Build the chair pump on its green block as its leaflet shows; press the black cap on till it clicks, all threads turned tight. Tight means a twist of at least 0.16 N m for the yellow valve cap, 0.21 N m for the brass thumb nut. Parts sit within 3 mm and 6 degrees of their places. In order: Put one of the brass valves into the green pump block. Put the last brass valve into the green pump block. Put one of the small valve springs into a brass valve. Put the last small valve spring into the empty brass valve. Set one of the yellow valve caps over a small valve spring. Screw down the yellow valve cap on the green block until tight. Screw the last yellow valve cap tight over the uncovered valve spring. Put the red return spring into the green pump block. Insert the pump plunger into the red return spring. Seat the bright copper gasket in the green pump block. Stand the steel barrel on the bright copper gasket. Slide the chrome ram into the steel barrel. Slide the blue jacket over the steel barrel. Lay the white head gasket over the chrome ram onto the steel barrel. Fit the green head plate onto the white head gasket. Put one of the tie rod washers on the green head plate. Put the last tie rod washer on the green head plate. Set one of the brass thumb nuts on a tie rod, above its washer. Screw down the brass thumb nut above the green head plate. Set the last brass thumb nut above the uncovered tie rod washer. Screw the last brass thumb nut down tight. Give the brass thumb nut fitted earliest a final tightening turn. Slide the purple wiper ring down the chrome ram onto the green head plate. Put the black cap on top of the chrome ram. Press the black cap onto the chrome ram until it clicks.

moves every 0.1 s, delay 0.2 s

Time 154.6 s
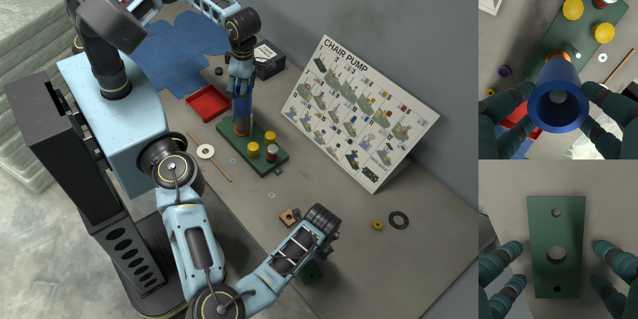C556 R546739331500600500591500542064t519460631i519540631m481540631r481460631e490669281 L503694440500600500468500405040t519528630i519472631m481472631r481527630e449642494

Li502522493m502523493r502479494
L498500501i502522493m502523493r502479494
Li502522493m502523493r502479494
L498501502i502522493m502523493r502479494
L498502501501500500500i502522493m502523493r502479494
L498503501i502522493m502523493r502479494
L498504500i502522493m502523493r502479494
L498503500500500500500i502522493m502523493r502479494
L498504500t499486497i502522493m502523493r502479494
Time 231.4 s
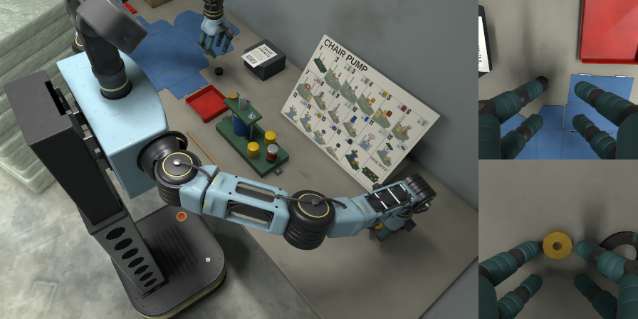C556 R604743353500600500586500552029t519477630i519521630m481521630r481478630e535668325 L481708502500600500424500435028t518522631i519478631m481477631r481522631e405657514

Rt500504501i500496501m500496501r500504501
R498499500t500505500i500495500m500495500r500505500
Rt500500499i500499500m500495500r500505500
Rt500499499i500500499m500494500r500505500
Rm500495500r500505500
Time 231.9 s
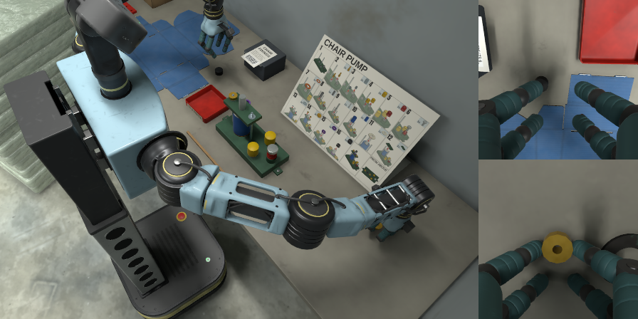C556 R604744353500600500586500552023t519480632i519519632m481516631r481483631e535669326 L481708502500600500424500435028t518522631i519478631m481477631r481522631e405657514

Rm500495500r500505500
Rm500494500r500505500
Rm500495500r500505500
Rm500495500r500505500
Rm500496500r500505500
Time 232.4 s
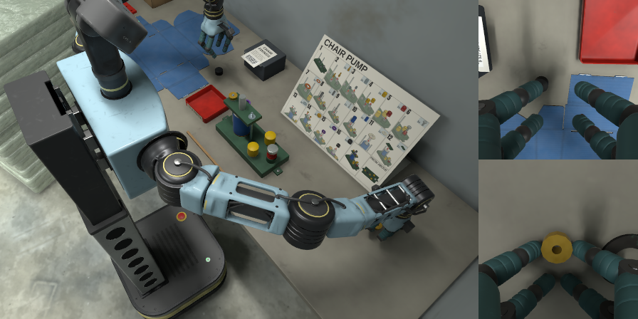C556 R604744353500600500586500552025t519479631i519520631m481509631r481490631e535669326 L481708502500600500424500435028t518522631i519478631m481477631r481522631e405657514

Rt500503499i500495499m500495498r500504498
Rt500508498i500487496m500488494r500512494
Rt500514495i500479491m500480488r500519488
R497495501t500514495i500478490m500479487r500520488
R494487504500499500500t500515494i500478490m500479487r500521488
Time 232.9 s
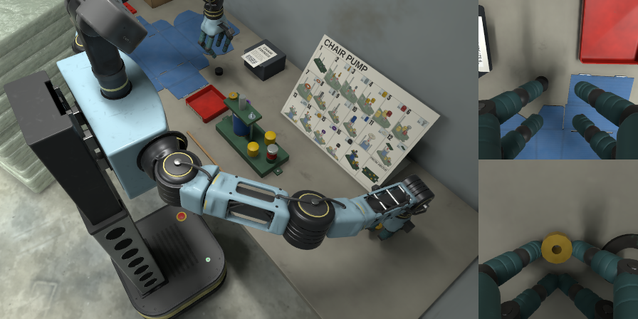C556 R604744353500600500586500552022t519480630i519518631m481505631r481493631e535669326 L481708502500600500424500435028t518522631i519478631m481477631r481522631e405657514

R485479512500496499500t500514495r500520489
R472473523500493500500
R458472534500490500500
R449472543500487500500
R444472547500485500500e494487487 Le502501500
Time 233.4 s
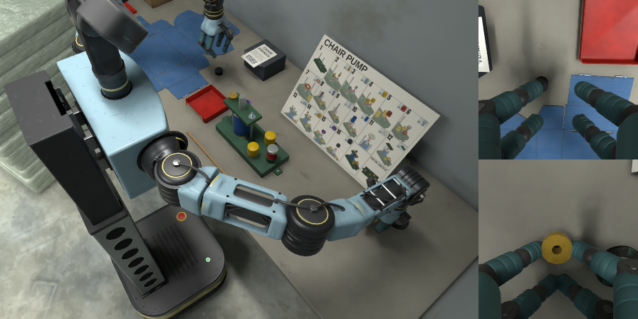C556 R597737359500600500582500557020t519481630i519517630m481504630r481494630e532665320 L481708502500600500424500435028t518522631i519478631m481477631r481522631e405657514

R443472549500484501500e497489494
R442473549500483501500e500488501
R442473549500482501500
R441473549500482501500
R441473549500481501500
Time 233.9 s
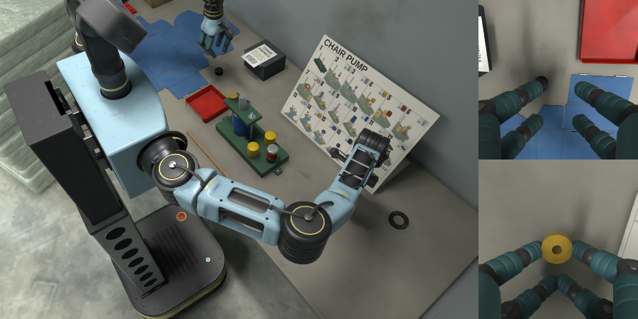C556 R574726379501600500567499574020t519481630i519517630m481504630r481494630e531661316 L481708502500600500424500435028t518522631i519478631m481477631r481522631e405657514

R441473549500481501500
R441473549500481501500e510488529
R442473550500481501500e510485533
R441473550501481502500e510485539
R442474549501482501500e508484543
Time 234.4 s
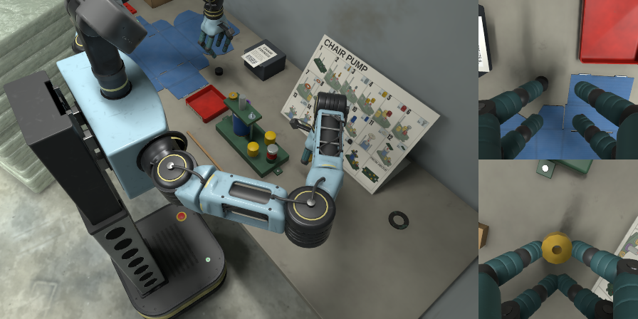C556 R551715399501600499545500589020t519481630i519517630m481504630r481494630e534656325 L481708502500600500424500435028t518522631i519478631m481477631r481522631e405657514

R441474549500482501500
R443474547500484501500
R445475546500485501500
R451479541501488501500
R458485535501490501500
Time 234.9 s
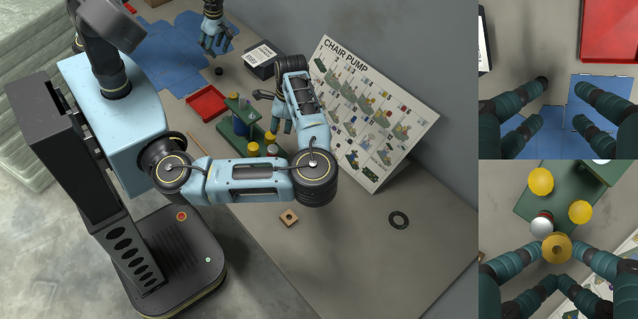C556 R528705419501600499523500597020t519481630i519517630m481504630r481494630e536650343 L481708502500600500424500435028t518522631i519478631m481477631r481522631e405657514

R468494526501493501500
R479503516
R489507508e499500511
hold
R498502499500499500500
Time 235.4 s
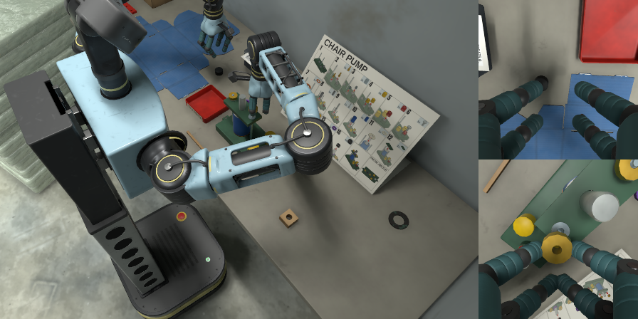C556 R516702430501600500513500599020t519481630i519517630m481504630r481494630e536648355 L481708503500600500424500435028t518522631i519478631m481477631r481522631e405657514

hold
hold
R500500499
R500500499501500501500
R501501499501500502500
R501502499502500503500
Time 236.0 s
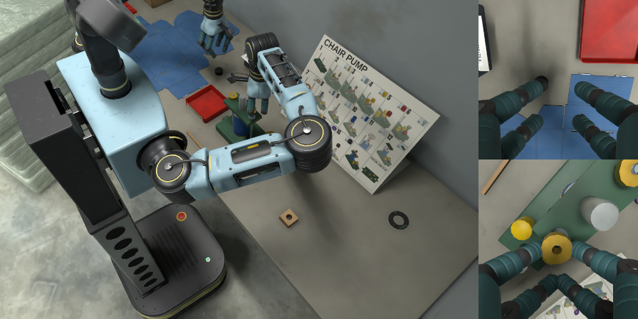C556 R515703430501600500512500599020t519481630i519517630m481504630r481494630e535648356 L481708502500600500424500435028t518522631i519478631m481477631r481522631e405657514

R501503499
R500504499
R500504499
R499505499
R499508499
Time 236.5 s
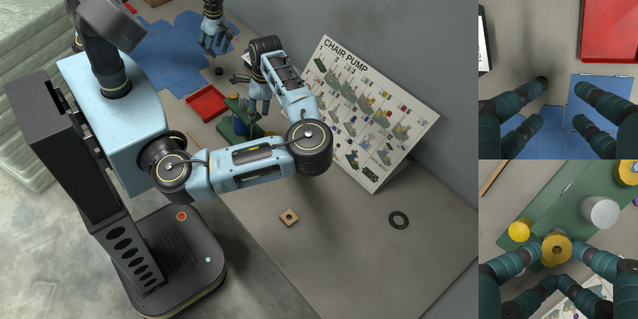C556 R516705430498600502512499599020t519481630i519517630m481504630r481494630e536649355 L481708502500600500424500435028t518522631i519478631m481477631r481522631e405657514

R499511499
R500509499
R500506499
hold
R499501499
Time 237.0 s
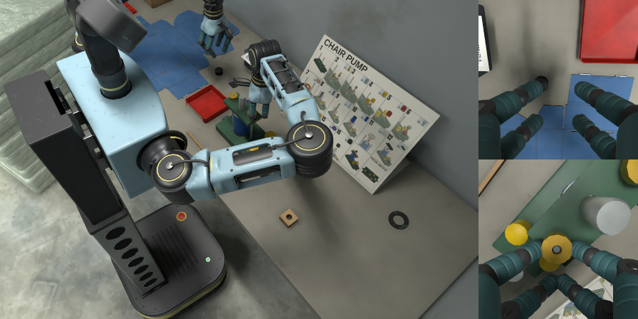C556 R516708430498600501512499599020t519481630i519517630m481504630r481494630e536651356 L481708502500600500424500435028t518522631i519478631m481477631r481522631e405657514

hold
hold
R499501497500515500500
R498501494500529500500
R497501492500541500500e500495493
R496501492500545500500e499493494
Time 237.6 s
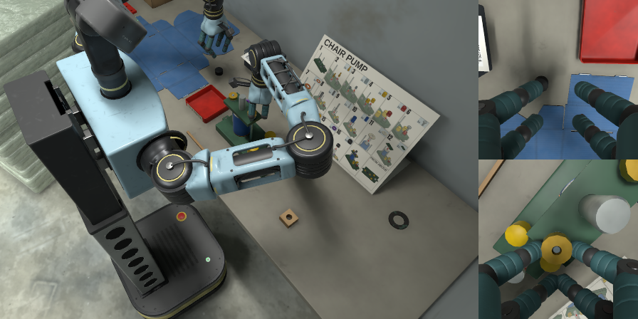C556 R516708430498600502519499598020t519481630i519517630m481504630r481494630e536651355 L481708502500600500424500435028t518522631i519478631m481477631r481522631e405657514

R495501492499546500500
R495501493499544500500t500510497i500483494m500484492r500516492
R496501495499532500500t500504499i500494498m500494497r500505497
Rt500499500i500501500m500501500r500499500
Rt500497500i500503500m500503500r500497500
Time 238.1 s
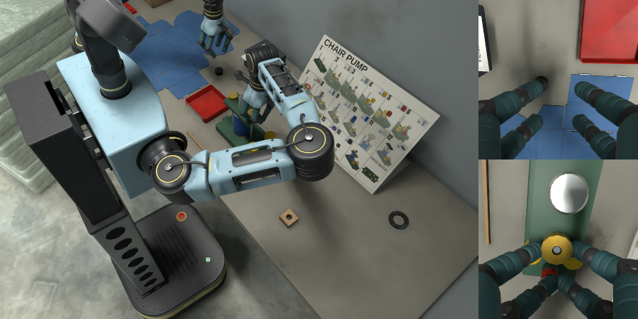C556 R514708427499600503575499566021t518481630i519517631m481505631r481494630e536648352 L481708502500600500424500435028t518522631i519478631m481477631r481522631e405657514

Rt500495500i500505500m500505500r500495500
Rt500492500i500507500m500516500r500486500
Ri500505500m500516500r500486500
Rt500499500i500501500
R497499499t500505501i500496500m500502500r500499500
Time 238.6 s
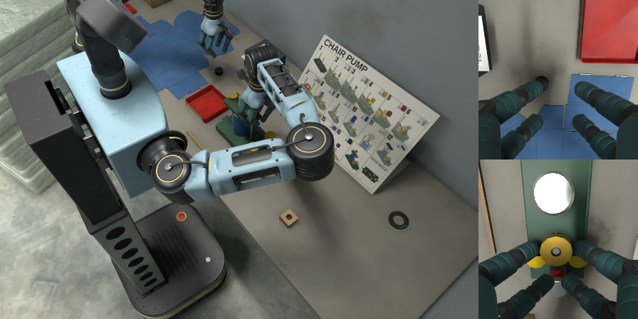C556 R514709427499600502579500562035t518473630i519524631m481517631r481483631e536648353 L481708502500600500424500435028t518522631i519478631m481477631r481522631e405657514

R486498502499500499500t500509501
R477497504498500499500t500504500i500496500
R487497499t500505500i500497500
R503498489t500502499i500493498m500495498r500504499
R515499478t500507497i500484495m500488495r500512496
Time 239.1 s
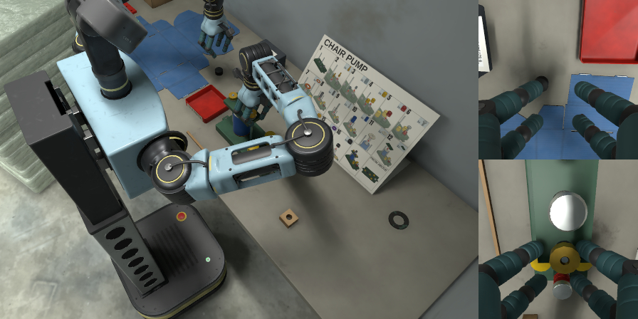C556 R510708428500600501579500562029t518479631i519524632m481519631r481481631e536648355 L481708502500600500424500435028t518522631i519478631m481477631r481522631e405657514

R519500472t500511495i500476491m500480492r500519492
R522500484t500511496i500472490m500482492r500518492e501500485
R521500503t500509497i500473490m500486494r500513494
R507499518t500492504i500506503m500513505r500488505
R491500524i500514506r500487505
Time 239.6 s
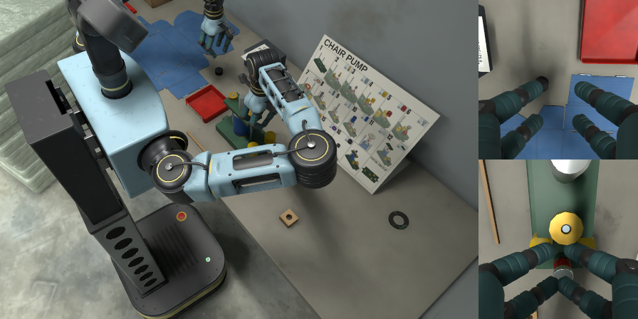C556 R516708422500600501579500562000t518491626i519507626m481506626r481494626e536648348 L481708502500600500424500435028t518522631i519478631m481477631r481522631e405657514

R482500526
R478501528t501496502
R476501516
R477501497t502506499r500499500
R490500480t501504499
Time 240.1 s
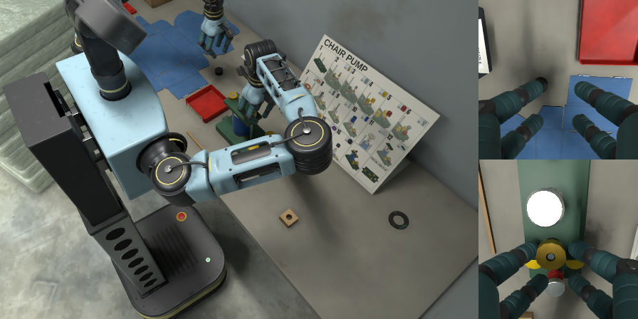C556 R513708431499600500578500562025t518476632i519517631m481518631r481482631e535648357 L481708502500600500424500435028t518522631i519478631m481477631r481522631e406657513

R507499473
R517499471t500501500m500499500e503500471
R520500471
R522501485i500490498
R522500504i500489498
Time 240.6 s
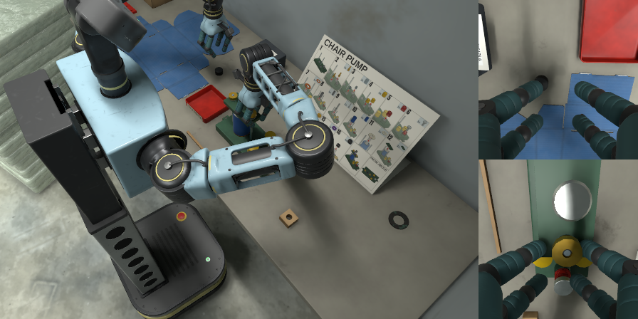C556 R513708425500600501579499562029t519482631i519527633m481519631r481481631e536648353 L481708503500600500424500435028t518522631i519478631m481477631r481522631e405657514

R509500519i500495499
R492500524i500499500
R481500526i500501500
R478499527
R477500514t501508498
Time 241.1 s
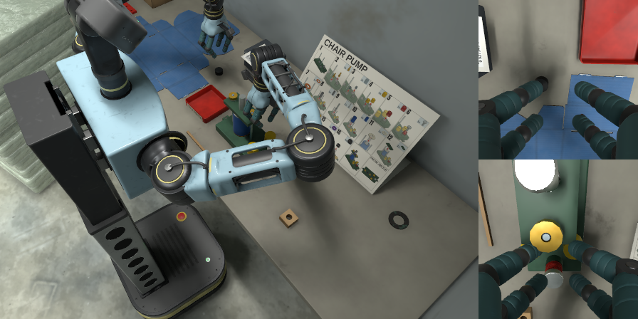C556 R517708427499600500578501562025t518476632i519517631m481519631r481481631e536648352 L481708502500600500424500435028t518522631i519478631m481477631r481522631e405657514

R478500495t501509498i500501500e499495500
R491500479t500504499
R507499473t499500500
R516499471t500498500
R519500471
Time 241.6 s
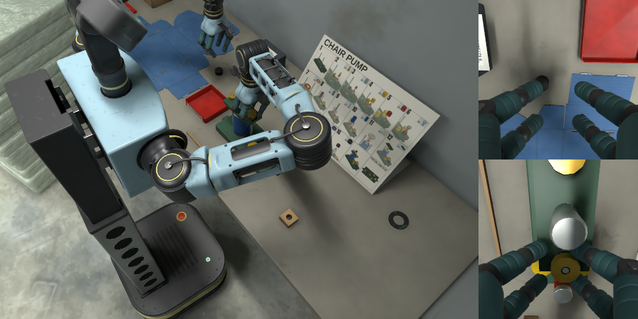C556 R509708429500600501579500562019t519483631i519519631m481519631r481481631e535647357 L481708503500600500424500435028t518522631i519478631m481477631r481522631e405657514

R522501485499500500500i500490498
R522500504i500489498
R509500519i500495499
R492500524i500499500
R481500526i500501500e495495531
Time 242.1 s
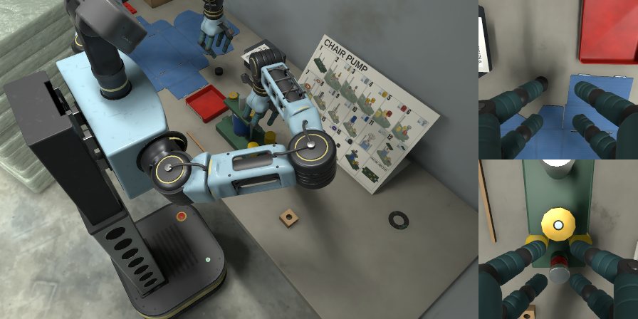C556 R518708423500600500579500562020t519481631i519518631m481519631r481481631e536648349 L481708502500600500424500435028t518522631i519478631m481477631r481522631e405657514

R479499527
R477500514t501508499
R478500495t500509499
R490500479t500504500
R507499474t499500500
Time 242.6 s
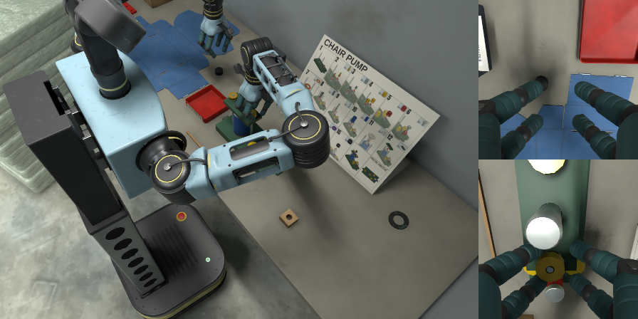C556 R511708432500600499579500562021t519481631i519518631m481519631r481481631e535647359 L481708503500600500424500435028t518522631i519478631m481477631r481522631e406657513

R517499471t500498500
R520501471
R522501485i500491498
R522500504i500489498
R508500519i500496499e498498520
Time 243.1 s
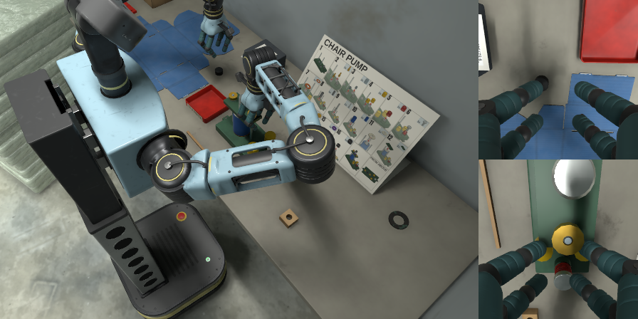C556 R514708423500600500579500562026t519482631i519524632m481519631r481481631e536648350 L481708503500600500424500435028t518522631i519478631m481477631r481522631e405657514

R491500524i500499500
R481500526i500501500
R479499527
R478500514t501508498
R478500495t501509498
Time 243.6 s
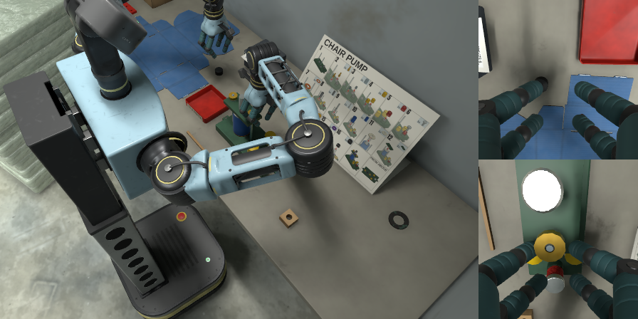C556 R515708429500600500578500562027t518475632i519518631m481519631r481481631e536648355 L481708502500600500424500435028t518522631i519478631m481477631r481522631e406657514

R490500479t500504499
R506499473t500500501
R516499471
R520501471e503501469
R522501485t500499500i500490498
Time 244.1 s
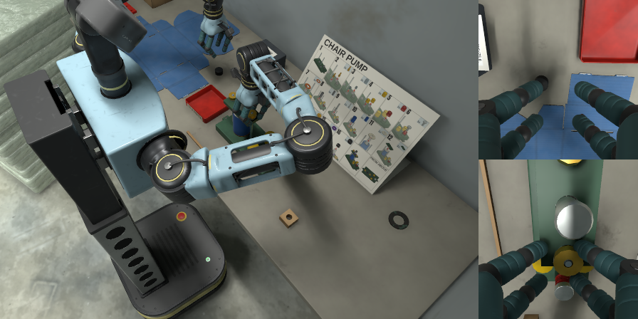C556 R512708426500600501579499562028t519482631i519527632m481519631r481481631e536648353 L481708503500600500424500435028t518522631i519478631m481477631r481522631e405657514

R522500504i500489498
R509500518i500495499
R492500524i500499500
R482500526i500501500
R480499527
